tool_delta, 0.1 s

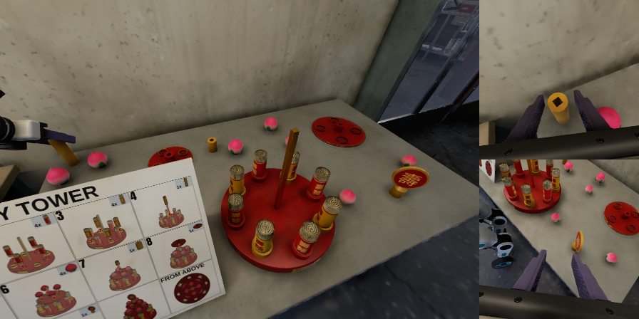R 538 261 235, -50 82 28, 49 0 87, 52. L -588 397 503, -7 72 69, 99 0 11, 61. Base. Head 0 44. Camera 492, 0 69 72, 100 0 0

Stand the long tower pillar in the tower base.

R500500500 L495499504500500500460 B500500500
